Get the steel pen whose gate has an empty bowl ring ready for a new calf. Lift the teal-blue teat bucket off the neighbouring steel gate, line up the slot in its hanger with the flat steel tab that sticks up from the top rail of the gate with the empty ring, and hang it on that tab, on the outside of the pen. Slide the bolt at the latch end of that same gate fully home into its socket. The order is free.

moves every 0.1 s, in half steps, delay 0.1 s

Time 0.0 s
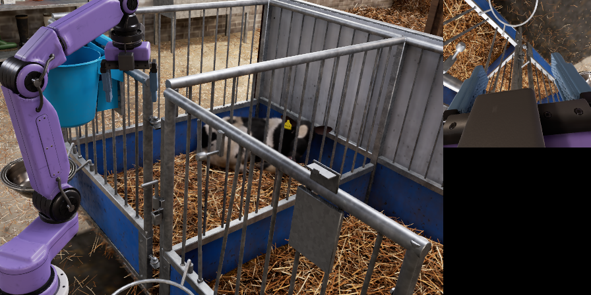C528 R452610513505600506400505495094e411581461

hold
R499506507501494498500
R497518520504486495494
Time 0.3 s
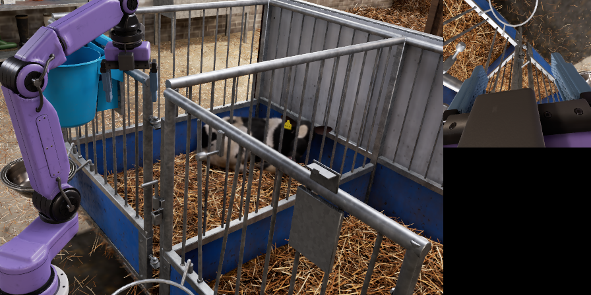C528 R452610513505600506400505495094e411581461

R494532536505474491500
R494544549506464487496
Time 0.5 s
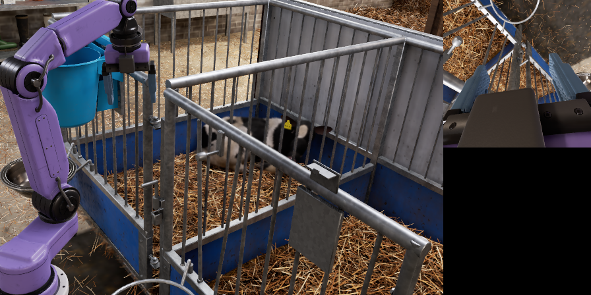C528 R452613516507599508401508488088e411581460

R493556561508456483500
R491564569508452481495
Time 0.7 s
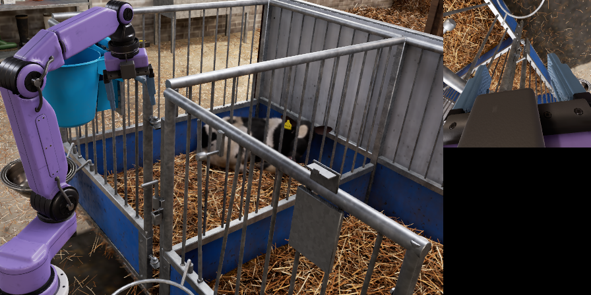C528 R451618522511599511405514473084e410581460

R491566569505450478500
R490568568502448478495
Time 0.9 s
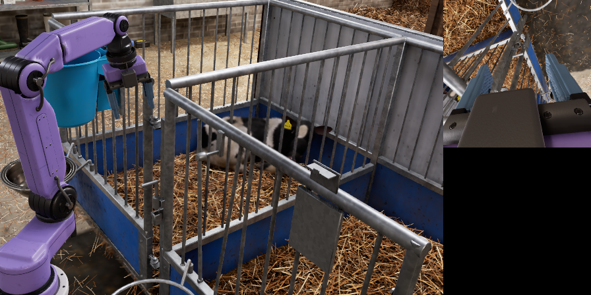C528 R450626529516597516413522456079e411581460

R488570567500448477500
R488572564500448477496
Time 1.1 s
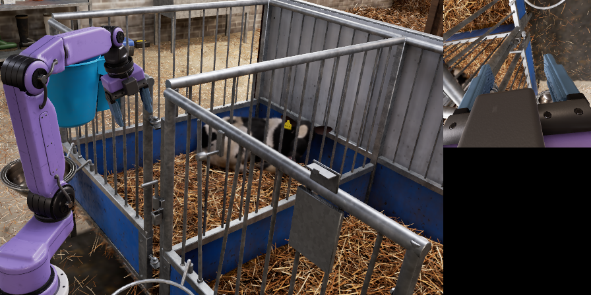C528 R449633537521596519425528440074e411581463

R489574560497448478500
R490574558496448476495
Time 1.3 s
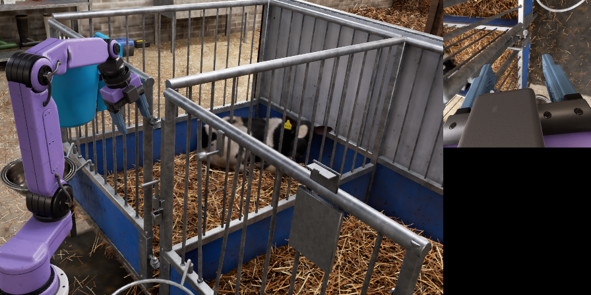C528 R448641544525594523441534427070e412580466

R489574555493448477500
R488576551491450475495
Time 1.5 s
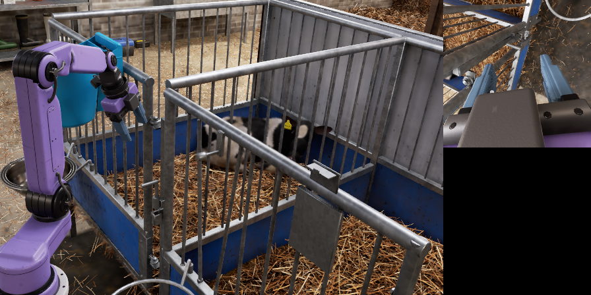C528 R447650550529592526460536416065e413580471

R488578547489452476500
R490578545487452477496
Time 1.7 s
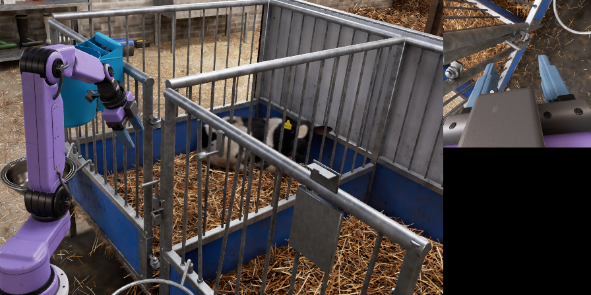C528 R446658556532590528481535409060e414580477

R491578544487450477500
R492580539485450478494
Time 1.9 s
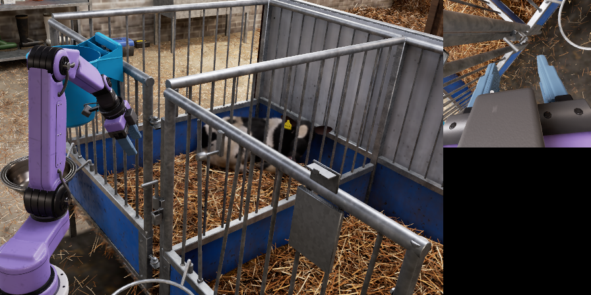C528 R445665560534589529496532405056e415582484

R492582537482452478500
R493582535482452478495
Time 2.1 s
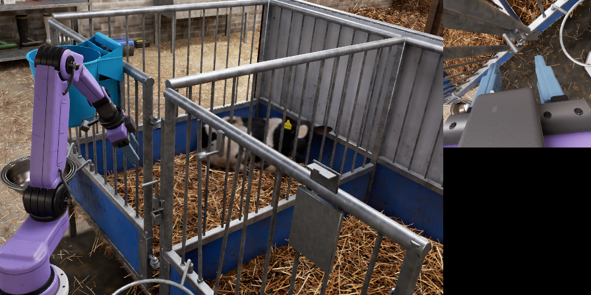C528 R444676565536588530522524405050e415584493

R497580533483454479500
R502576530484458482497
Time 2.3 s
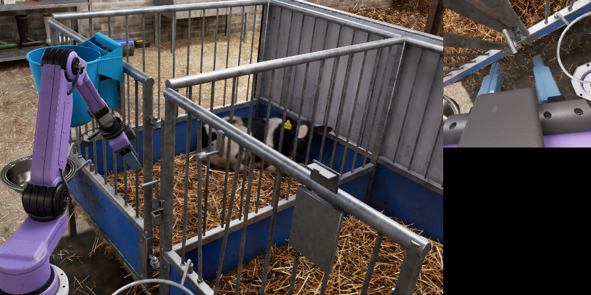C528 R443685569538587531540514410045e415587501

R506566525484468485500
R508552519489478489500
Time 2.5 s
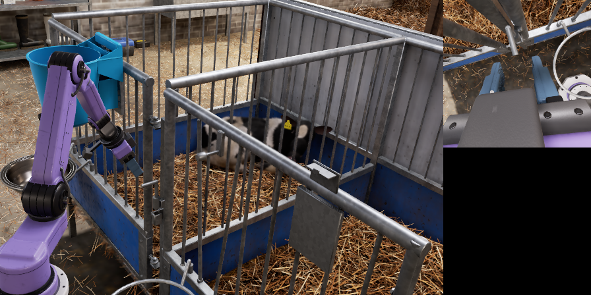C528 R444692571539587531551508414042e416592509

R507532511495488493500
R505510504498496499500
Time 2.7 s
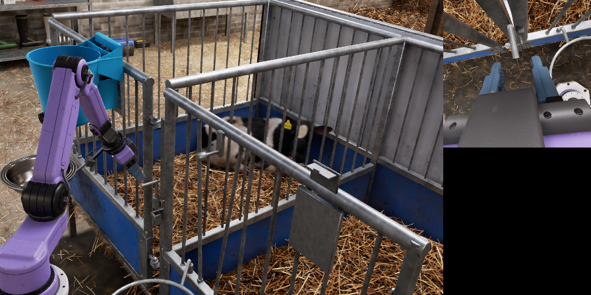C528 R444699574540587530560500420042e417596515

R502500501
hold
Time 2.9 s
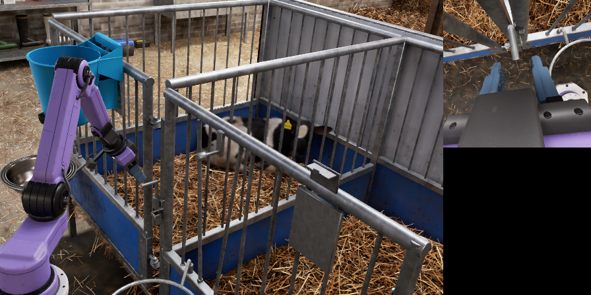C528 R445700574540587530561500420042e417597516

R500500500500500500496
R505510504
R511524511500500500491
